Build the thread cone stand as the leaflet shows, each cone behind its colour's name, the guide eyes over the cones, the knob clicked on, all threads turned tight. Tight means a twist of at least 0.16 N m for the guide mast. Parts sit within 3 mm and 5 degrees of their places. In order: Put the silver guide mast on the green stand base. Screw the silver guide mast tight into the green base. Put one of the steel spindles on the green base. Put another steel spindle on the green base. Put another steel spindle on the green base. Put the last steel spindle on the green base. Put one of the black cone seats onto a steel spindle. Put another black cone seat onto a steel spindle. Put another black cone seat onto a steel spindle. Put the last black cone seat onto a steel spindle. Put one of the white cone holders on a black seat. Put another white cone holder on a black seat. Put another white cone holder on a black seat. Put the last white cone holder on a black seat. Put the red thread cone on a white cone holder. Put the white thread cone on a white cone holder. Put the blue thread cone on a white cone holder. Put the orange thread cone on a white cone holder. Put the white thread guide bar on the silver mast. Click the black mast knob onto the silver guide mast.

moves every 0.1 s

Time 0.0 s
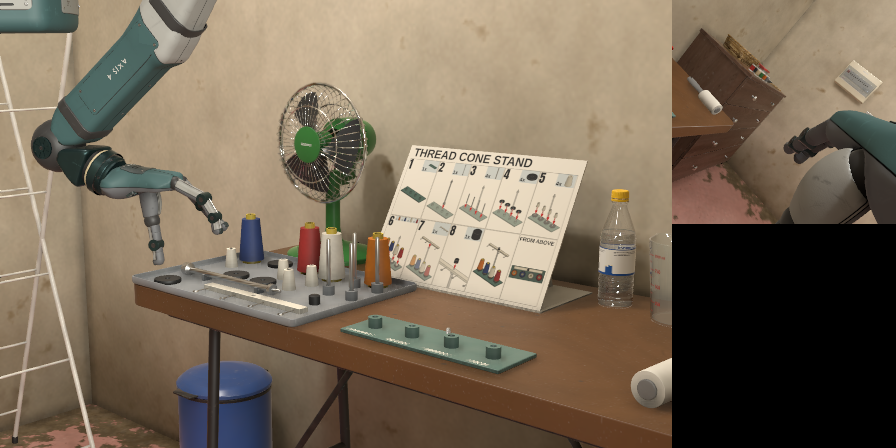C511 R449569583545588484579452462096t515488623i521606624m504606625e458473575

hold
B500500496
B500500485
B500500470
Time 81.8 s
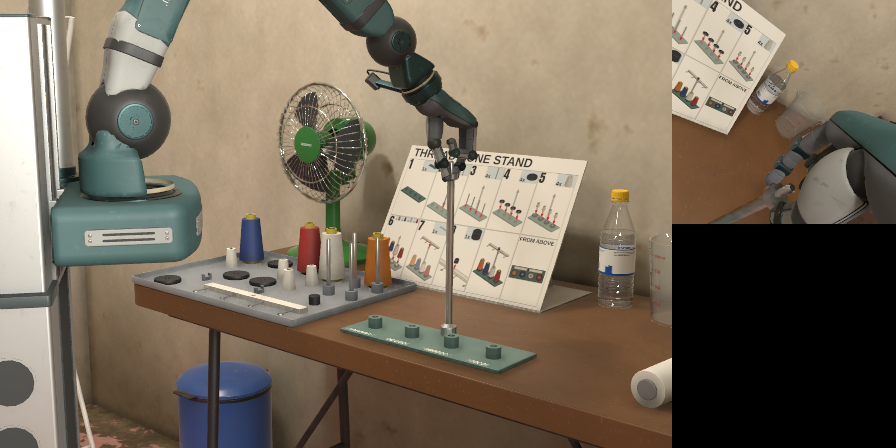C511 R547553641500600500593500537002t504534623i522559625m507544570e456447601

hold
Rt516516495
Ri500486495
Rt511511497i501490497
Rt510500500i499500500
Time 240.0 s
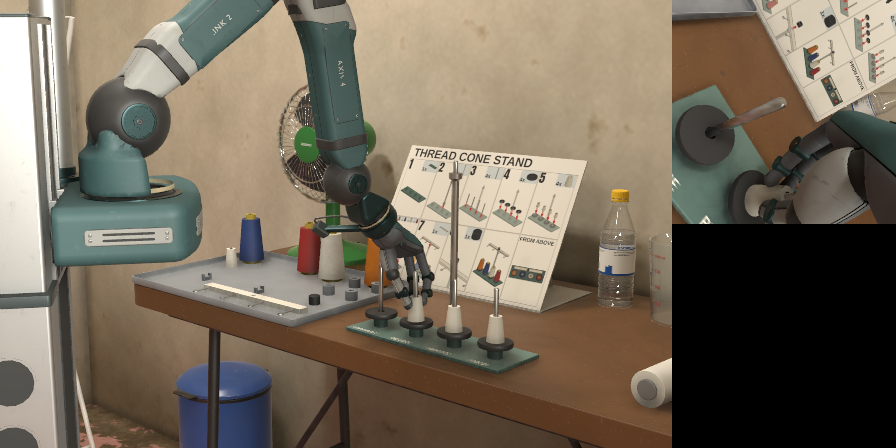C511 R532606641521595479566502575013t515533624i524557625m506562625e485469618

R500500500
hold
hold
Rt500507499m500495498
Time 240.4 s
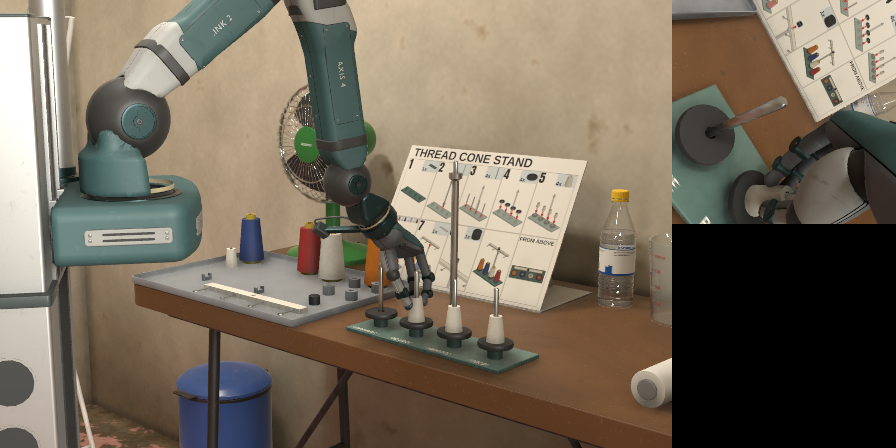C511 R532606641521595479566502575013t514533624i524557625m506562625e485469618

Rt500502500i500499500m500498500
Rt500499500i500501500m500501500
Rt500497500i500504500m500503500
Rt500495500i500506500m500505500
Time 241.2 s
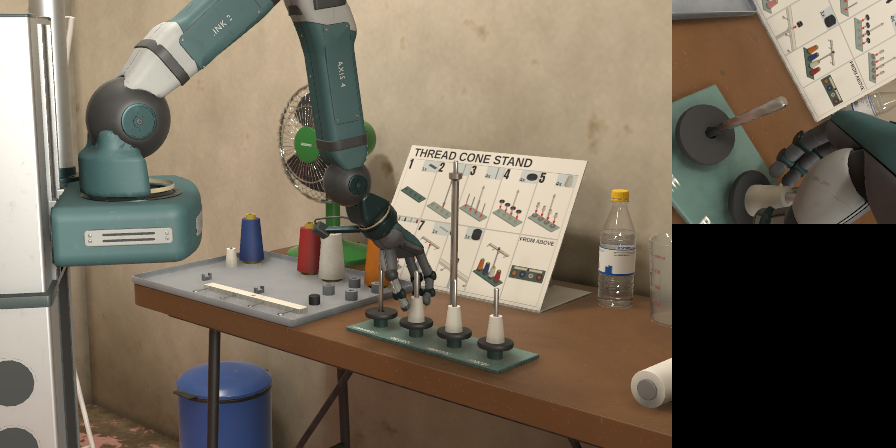C511 R532606641521595479566502575030t515525625i524569625m506570625e485469618

hold
R500497500
R499485501
R498471503500499500500
R493459510500497500500
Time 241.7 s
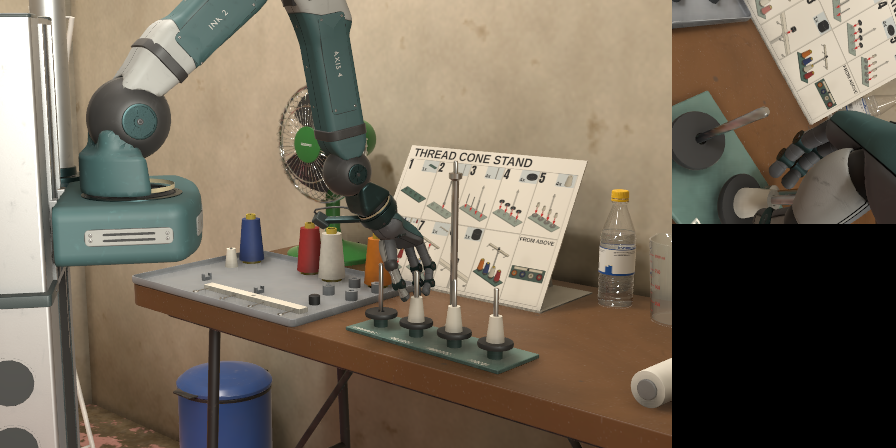C511 R532600642522595479565502576030t515524624i524569625m506570625e480464616

R486456519500495500500
R478464530501491500500
R472476539501489500500
R470488544501488501500
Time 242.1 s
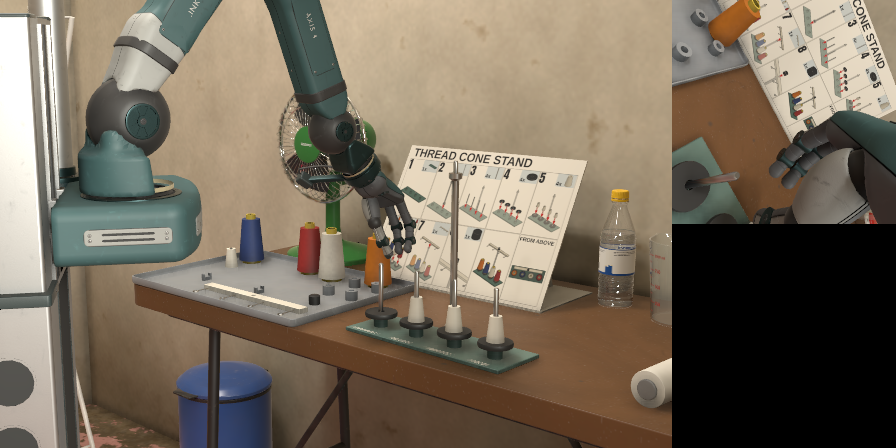C511 R524585653524595482556501583030t515524624i524569625m506570625e466455615

R468495547500487501500
R466499548501487501500
R465499549501487501500
R465500549501487501500
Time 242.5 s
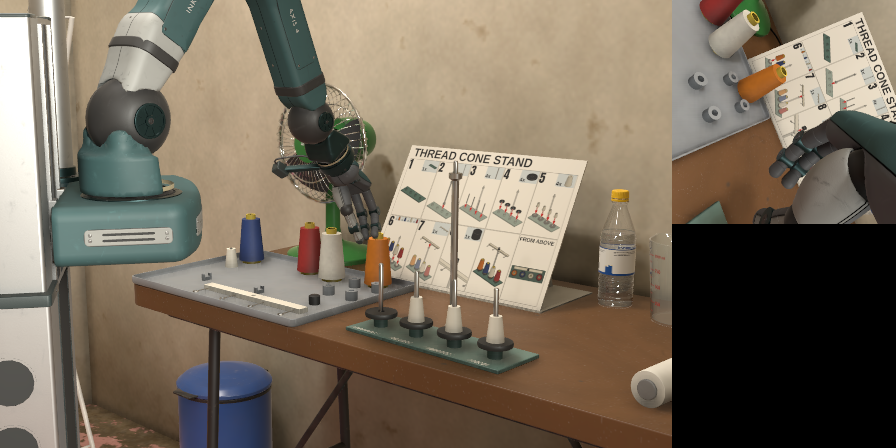C511 R511584672526596487540501592030t515524624i524569625m506570625e460454621

R465500549501488501500
R465500549501488501500
R465499549501488501500
R465499549501489501500
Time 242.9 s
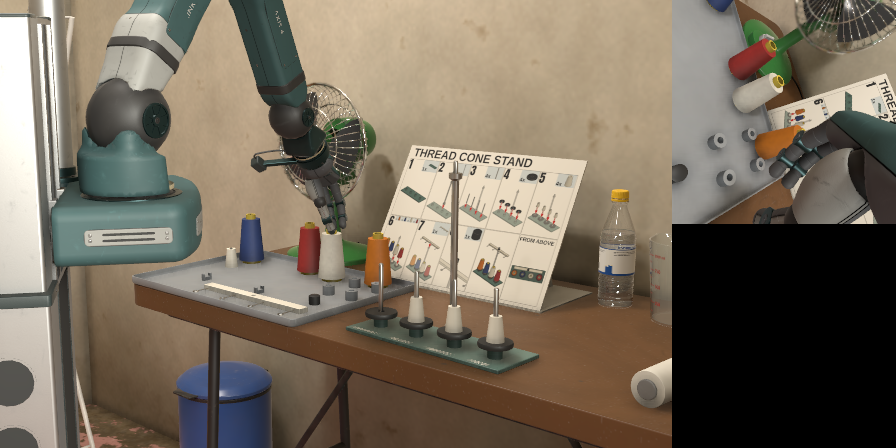C511 R498583691527596493523501597030t515524624i524569625m506570625e455456629

R465500549501489501500
R465500549501490501500
R464500548501490501500
R464499548500491501500
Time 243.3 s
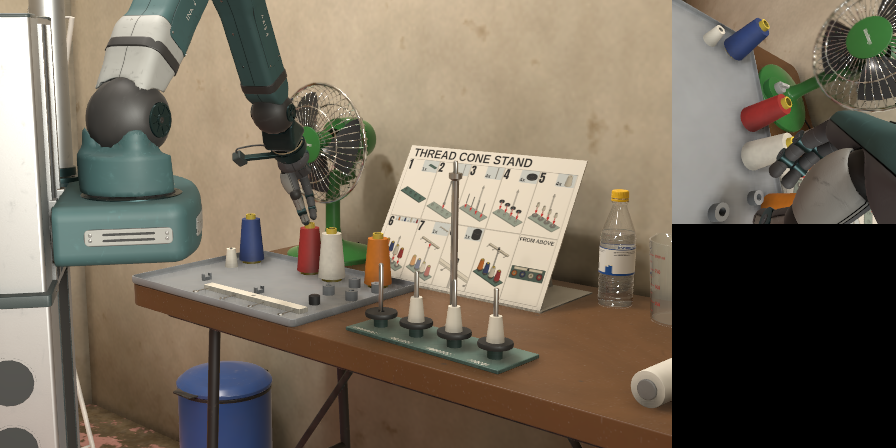C511 R486583709527596497510501599030t515524624i524569625m506570625e450459637

R465499548500491501500
R465499548501492501500
R465499547501492501500
R466499547501493501500
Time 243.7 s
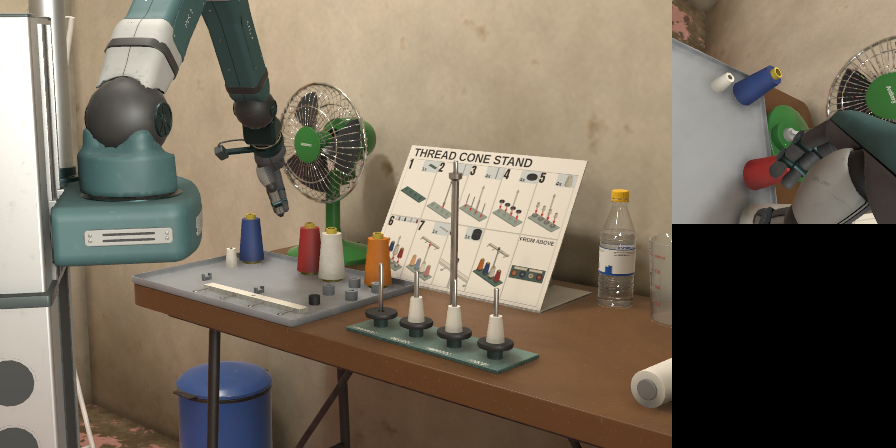C511 R472583728526597500497501600030t515524624i524569625m506570625e446465645

R466499547501493501500
R466499547501493501500
R465499546501494501500
R466501546501494501500
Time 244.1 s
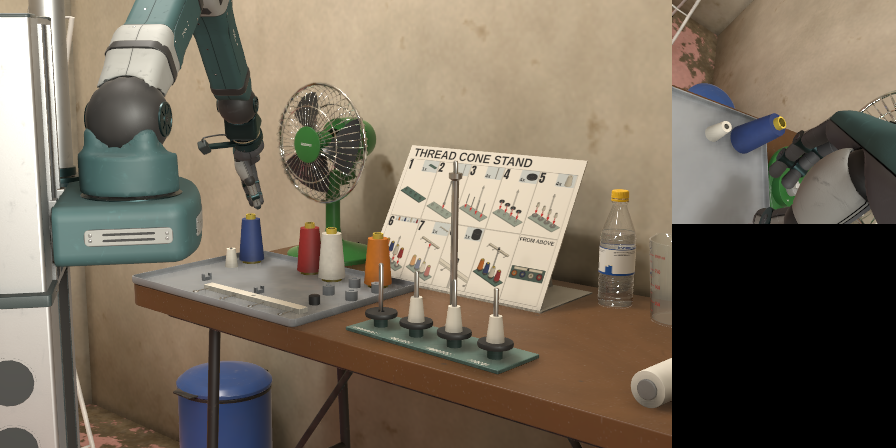C511 R457582750524597503486501599030t515524624i524569625m506570625e440473655

R468505545501495501500
R471514540501496501500
R475523534501496501500
R481532525
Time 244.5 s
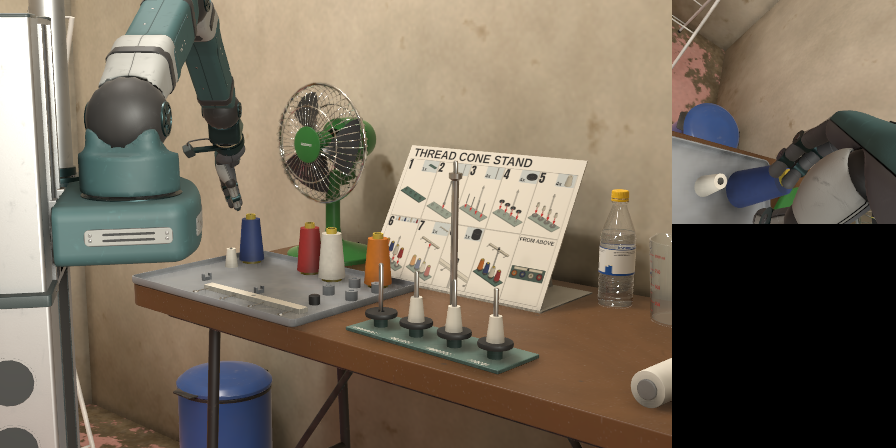C511 R445587767523597504480500598030t515524624i524569625m506570625e436486664

R488538516501498500500
R494537508
R498531503
R499519500
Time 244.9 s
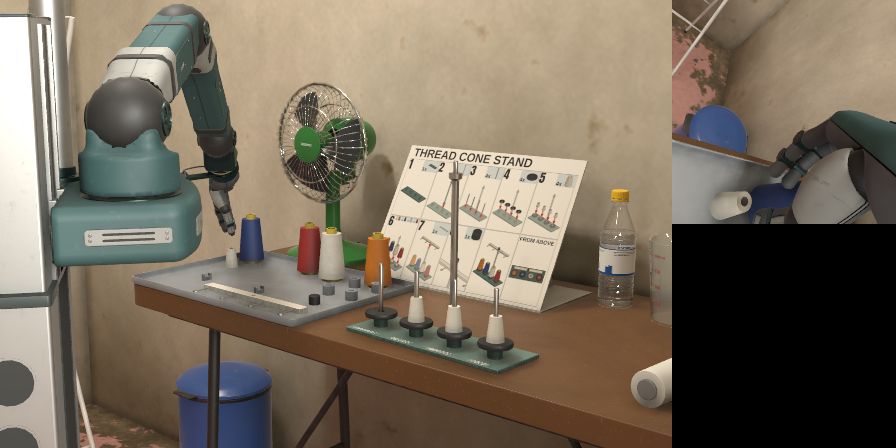C511 R442602772522597505478500598030t515524624i524569625m506570625e435499670

hold
R500500499
hold
hold
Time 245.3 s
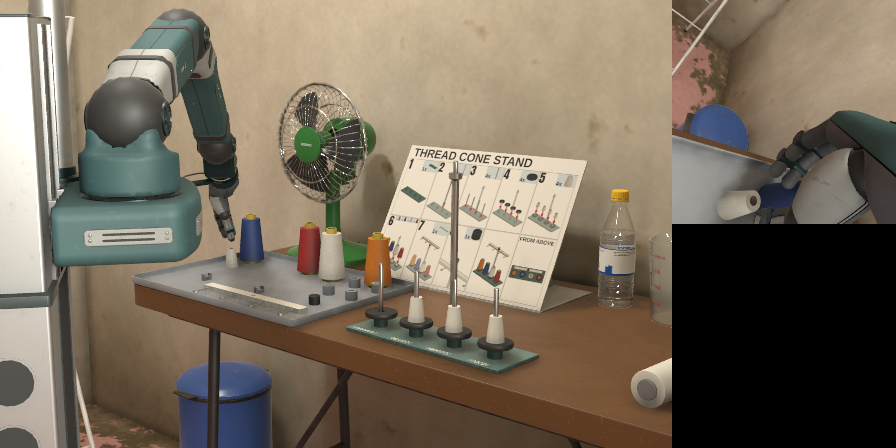C511 R442604772522597505478500598030t515524624i524569625m506570625e435500670

hold
R501512499t500498500i500502500m500501500
R502524499
R502529499t500499500
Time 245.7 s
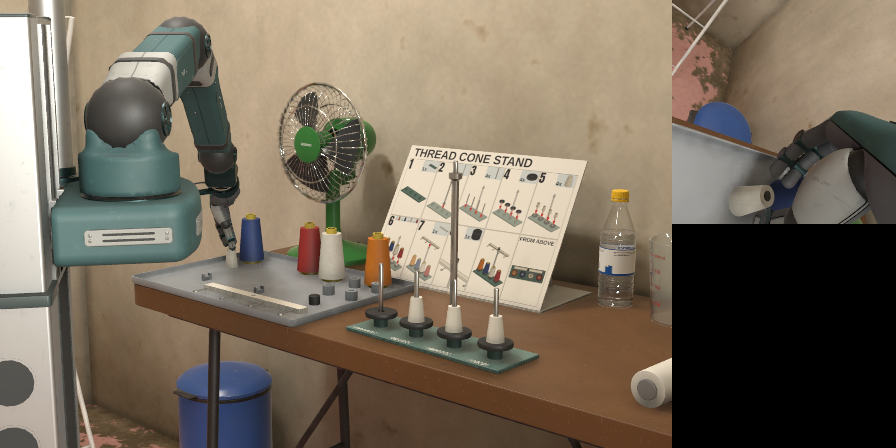C511 R443610772523597505478500598033t515523624i524571625m506571625e435503672

R501523500
R500513500
hold
R500500500
hold
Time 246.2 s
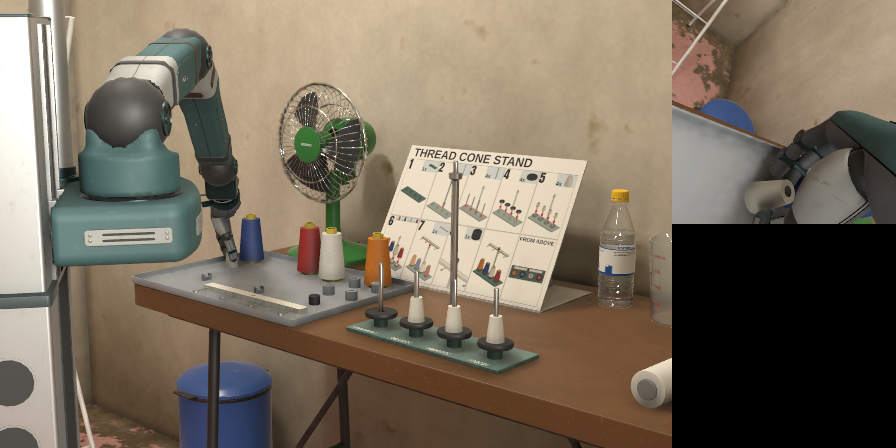C511 R443615772523597505478500598033t515523624i524571625m506571625e435508673

Rt500506500i500496500m500495500
hold
Rt500505500i500496500m500495500
Rt500505500i500496500m500495500
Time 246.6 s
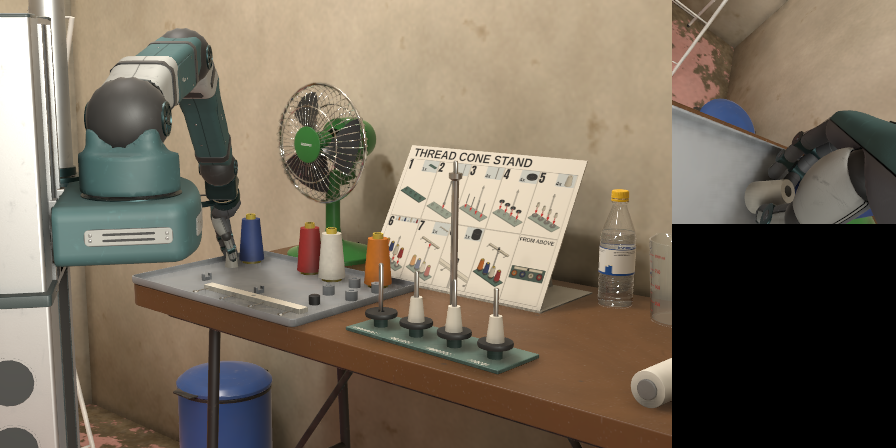C511 R443615772523597505478500598023t515528624i524567625m506566625e435508673

Rt500504500i500496500m500495500
Rt500504500i500496500m500495500
Rt500500499i500495500m500500499
Rt500504499i500499500m500498499
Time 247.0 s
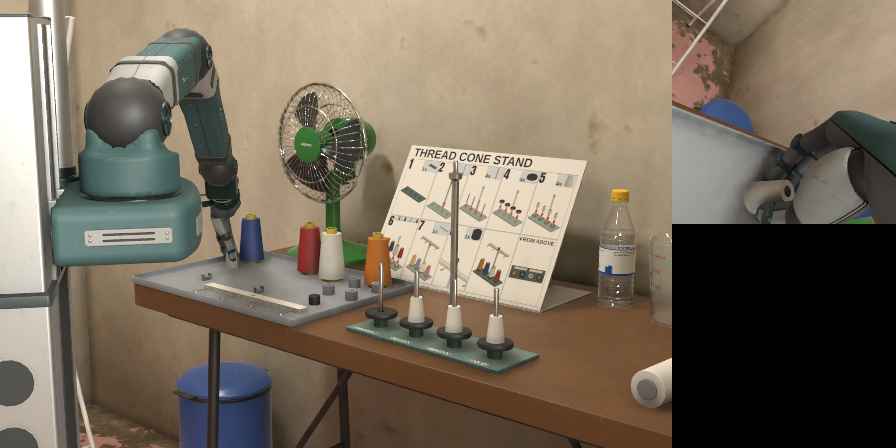C511 R443615772523597505478500598018t515530625i524563626m506562625e435508673

Rt501509497i499499499m500497498
Rt501511498i499498499m500496499
R500498499t501508498
R500486498
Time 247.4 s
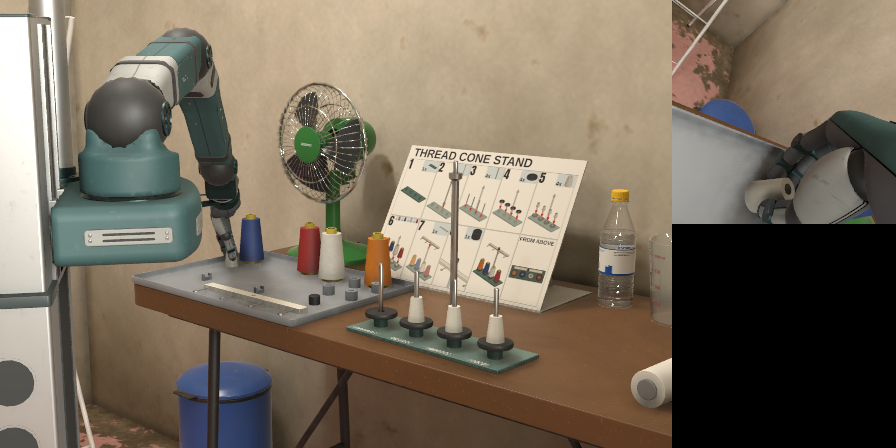C511 R443614771523597505478500598016t516532624i524564626m506562626e435508673

R501472495500501500500
R505463485t500507498
R510463473499502500500i499496498
R514471461499504501500i499495498m500495498
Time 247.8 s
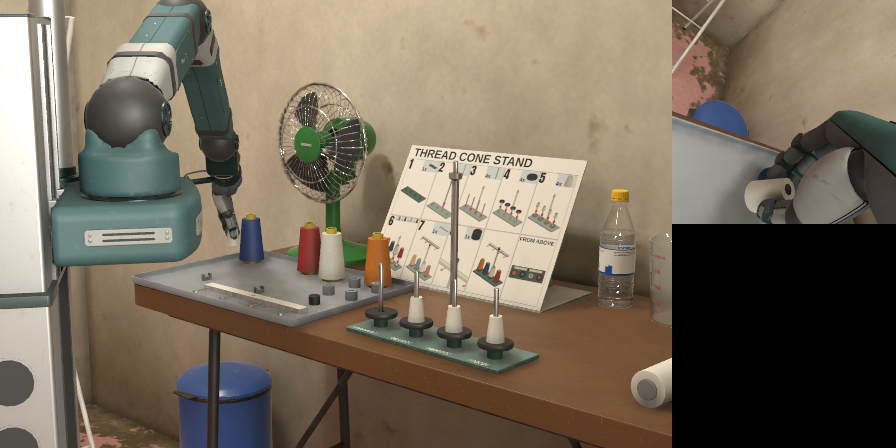C511 R445602766523597505480499598016t516532624i524564625m506562626e436493668

R517481454499505501500t500509498
R519487450499505500500t500509497
R519488450499505500500
R519489450499505500500
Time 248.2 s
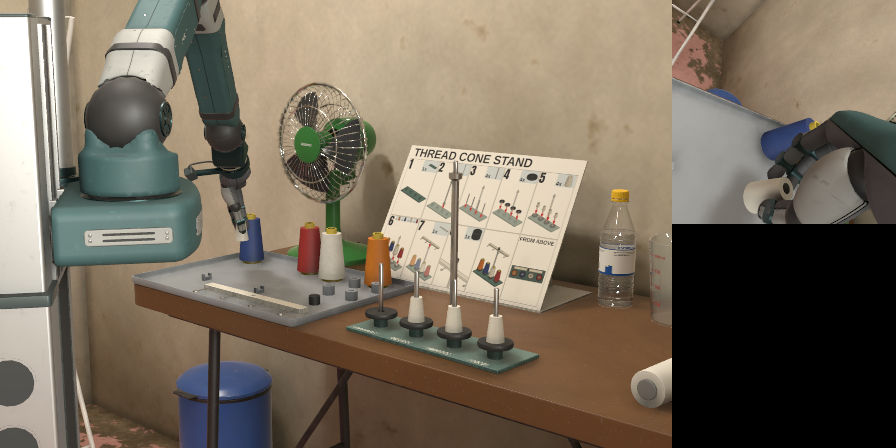C511 R451595746522597504486499599015t515532624i523564625m506561625e439477658

R519489450499505500500
R519489449499506501500
R519489449499506501500
R519489449499507501500
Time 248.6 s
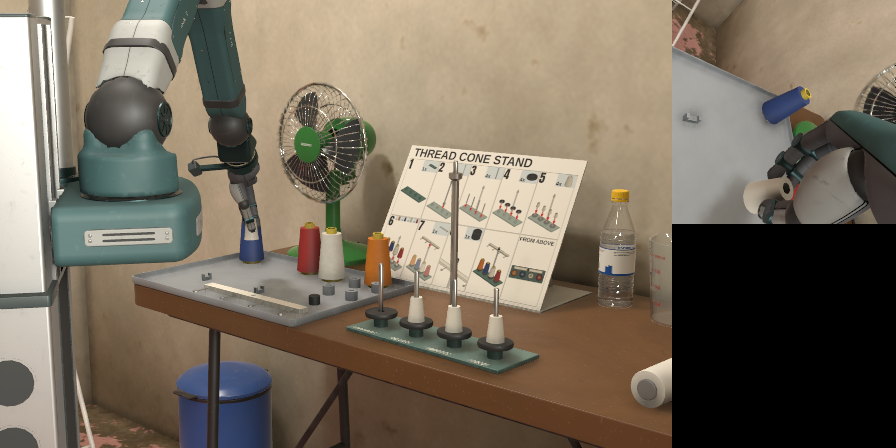C511 R458590725522598502494499600015t515532624i523564625m506561625e442465647

R520489450499507500500
R521489450499507500500
R523489450499508500500
R525488452499510501500
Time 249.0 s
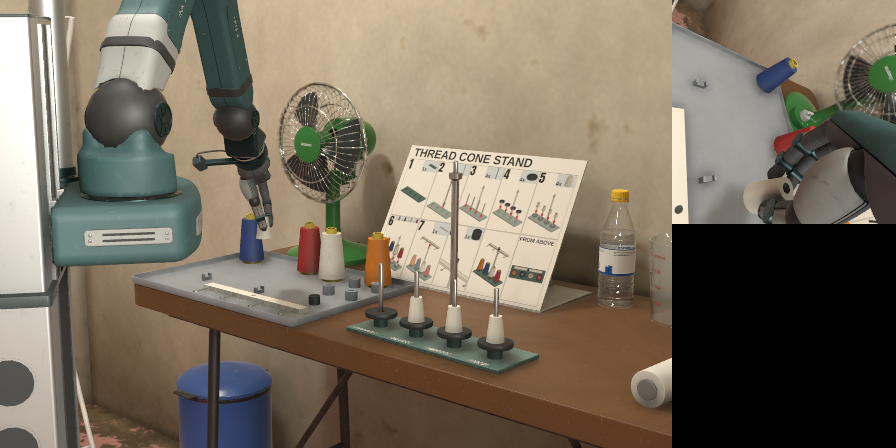C511 R467585702521598499506499600015t515532624i523564625m506561625e444456635

R529488454499511501500
R533489456499512500500
R536489458499512500500
R539488461499513500500
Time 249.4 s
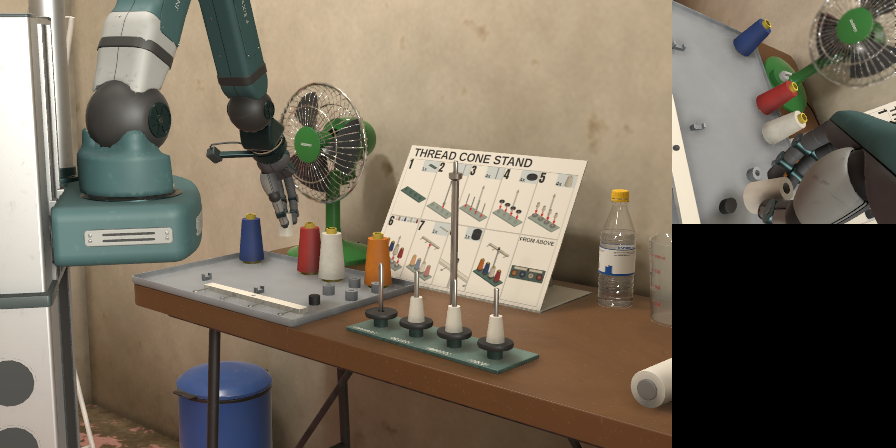C511 R480580685520598496523500597015t515532624i523564625m506561625e446451623

R542488463499514500500
R545489464500515500500
R546489466500515499500
R547488466499514499500
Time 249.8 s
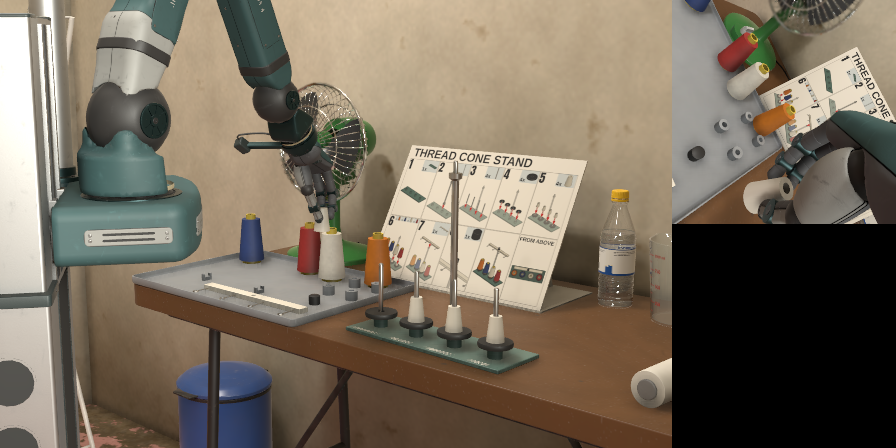C511 R496575671519598492543499590015t515532624i523564625m506561625e448448614

R547489466499514500500
R547491467499515500500
R545496468500514500500
R537510472500511499500
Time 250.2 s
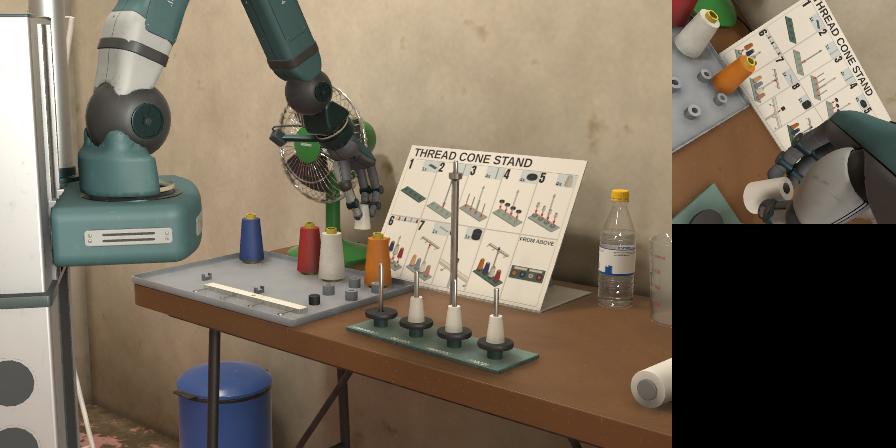C511 R513573659516598488560500580015t515533624i523564625m506561625e451447609

R528524479499508499500
R517531487
R507529494
R502517497
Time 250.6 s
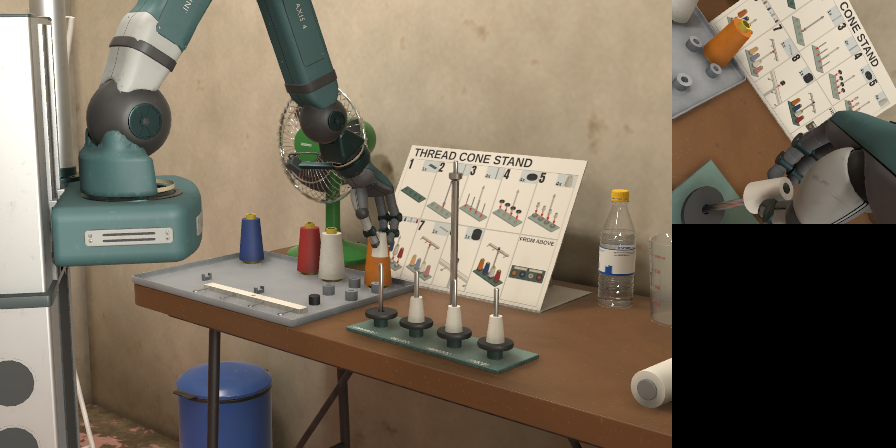C511 R519583655516598487563500577015t515533624i523564625m506561625e462452613

R501506498
hold
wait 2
R500501500
R501503500
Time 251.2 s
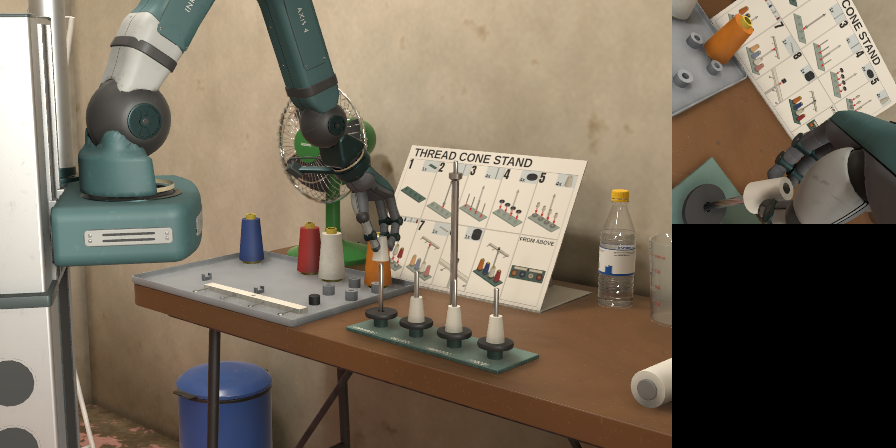C511 R519585654516598487563500577015t515533624i523564625m506561625e464453614

R501505500500501500500
R501506500
R500506500
R500505500
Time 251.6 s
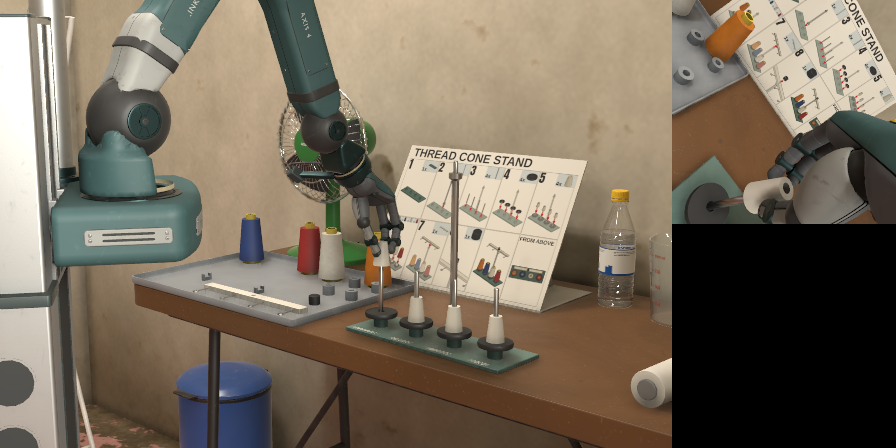C511 R519587654516598487564500577015t515533624i523564625m506561625e466455616

R500504500500500500500
R500503500
hold
hold
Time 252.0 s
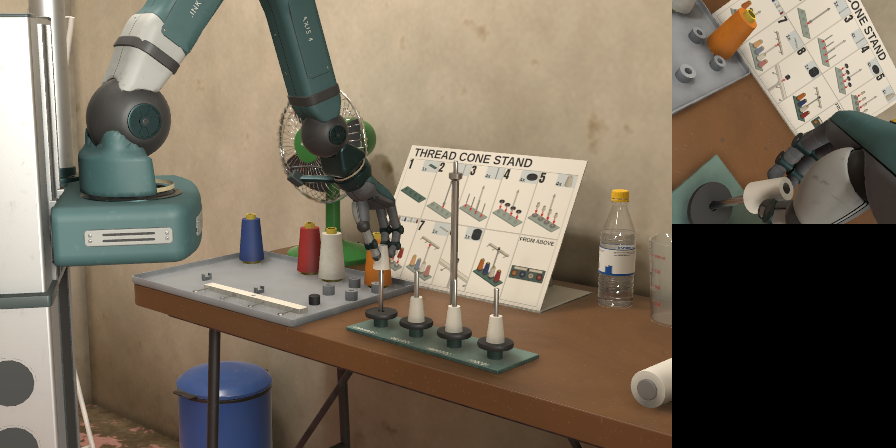C511 R519589654516598487564500577015t515533624i523564625m506561625e467455616

hold
R500512500
R500525500
R500535500
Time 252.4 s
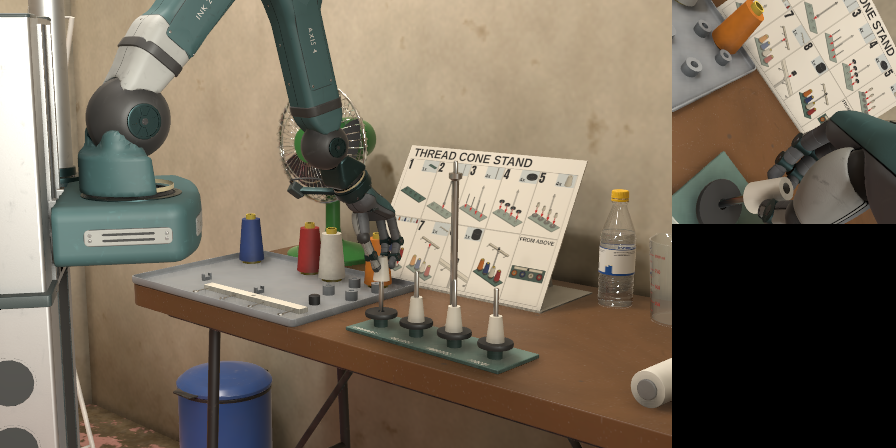C511 R520595654516598487564500577015t515533624i523564625m506561625e470459619

R499536500
R499530500
R500522500
R500512500
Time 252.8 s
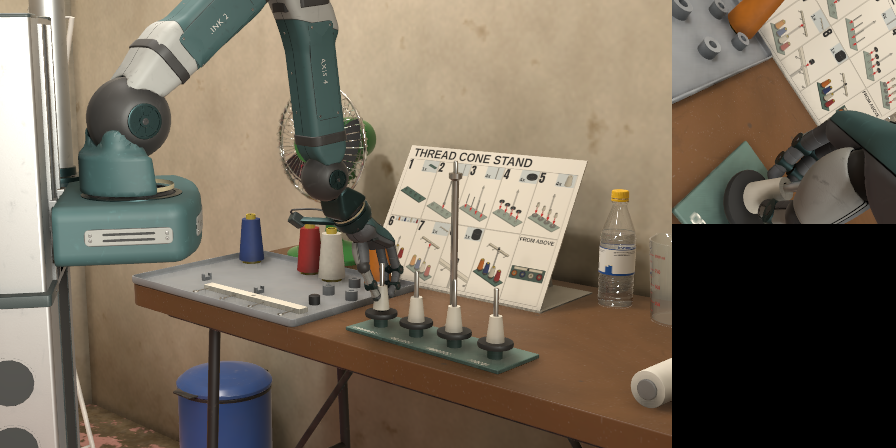C511 R519607654516598487564500577015t515532624i523564625m506561625e479468625

hold
hold
hold
hold
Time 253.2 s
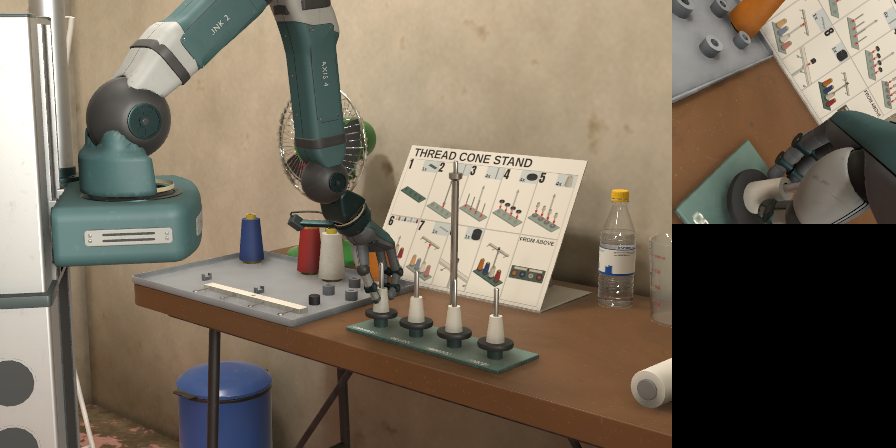C511 R519607654516598487564500577015t515532624i523564625m506561625e480469626

hold
hold
hold
hold
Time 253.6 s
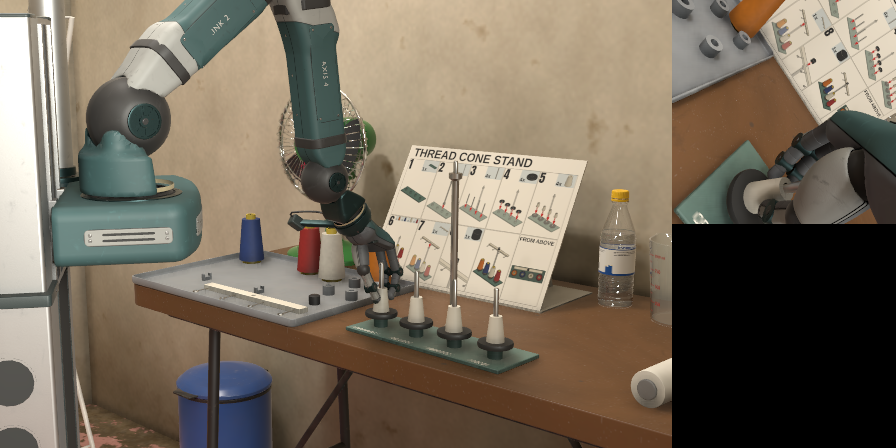C511 R519607654516598487564500577015t515532624i523564625m506561625e480469625

Rt500504499i500498499m500498499
Rt500501500i500499500m500499500
Rt500498500i500502500m500502500
Rt500496500i500504500m500504500
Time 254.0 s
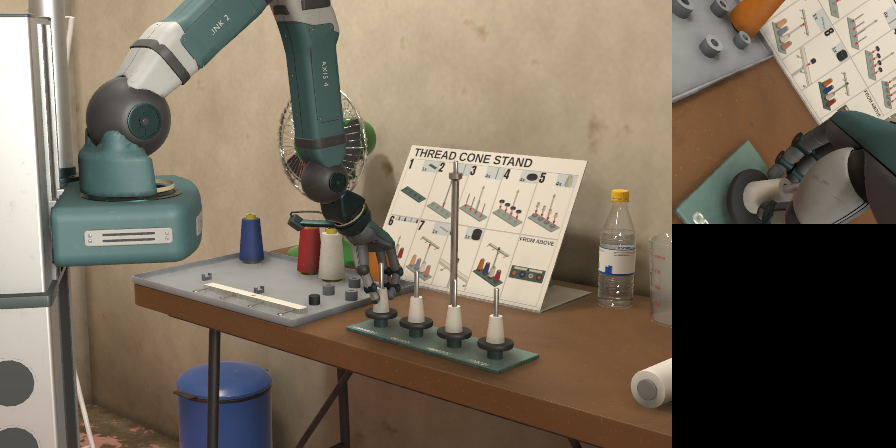C511 R519607654516598487564500577018t515531624i524565625m506562625e480469625

Rt500496500i500505500m500505500
Rt500496500i500503500m500506500
Rt500497500i500501500
hold
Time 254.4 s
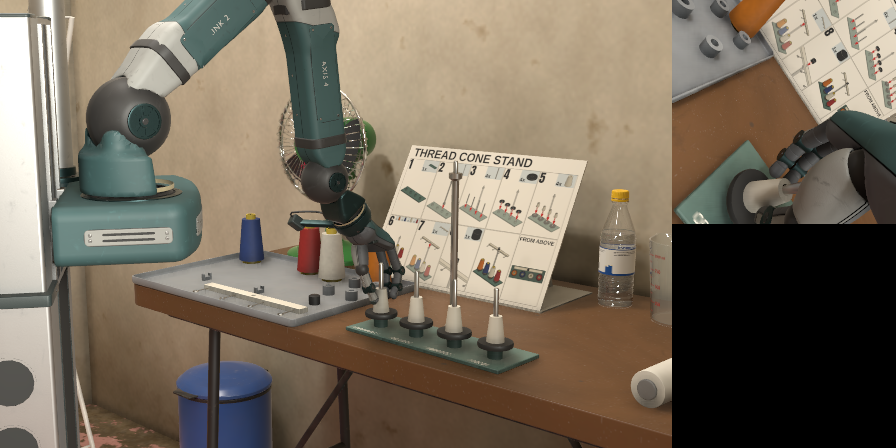C511 R519607654516598487564500577028t515526624i524569625m506569625e480469626

R499492500t500498500
R499478500
R497463502500499500500
R495453505500498500500
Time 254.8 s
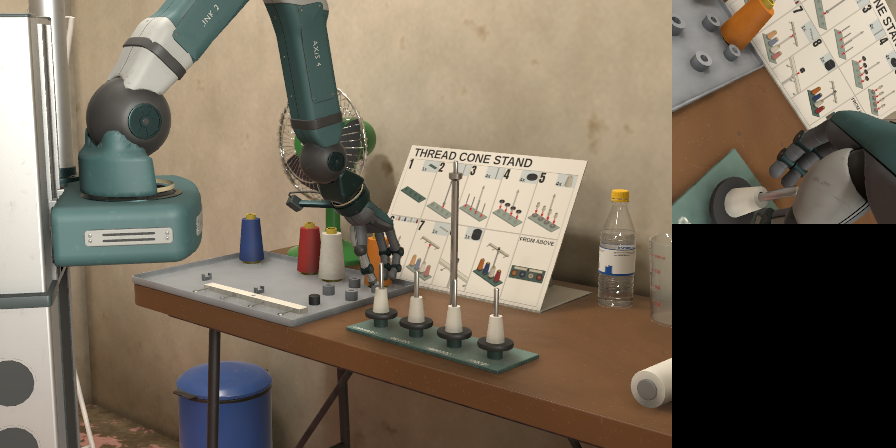C511 R519599655516598487563500577029t515525624i524569625m506569625e474462622

R490450510500496500500
R482453517500494500500
R474463525500491500500
R468476532500488500500
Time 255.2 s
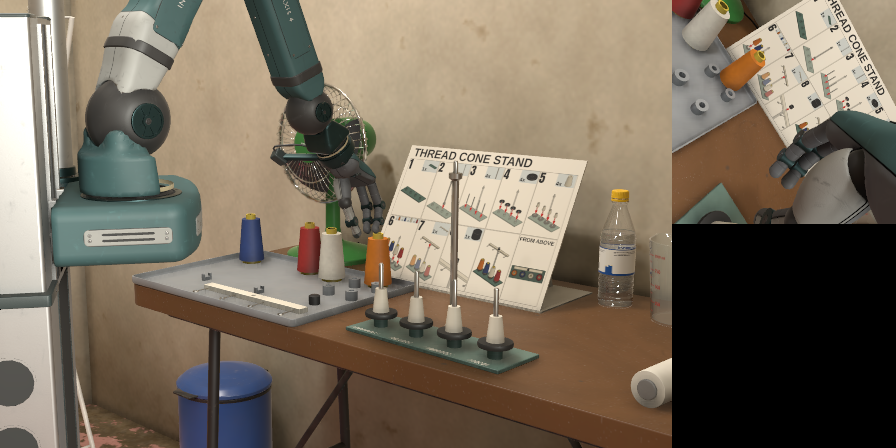C511 R510579663518598489555499584030t515525624i524569625m506569625e457451614

R464488537500487501500
R462497541500487501500
R464502545501487501500
R468504548501488502500
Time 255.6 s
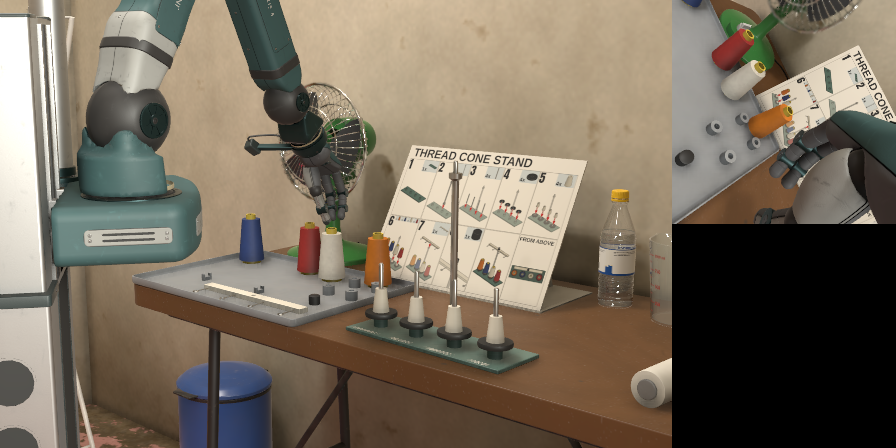C511 R497577679519598492538500592030t515525624i524569625m506569625e451450617

R473504552501491503500
R478504554502493503500
R484503556502496504500
R489503557502498504500
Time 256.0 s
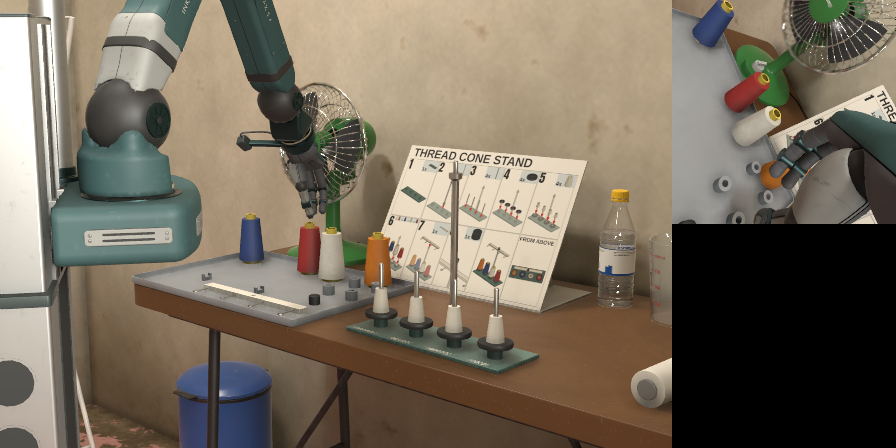C511 R489578701515599495530500595030t515525624i524569625m506569625e451454628

R493503557502499504500
R495504557502500504500
R496504557503501505500
R496503556503502505500
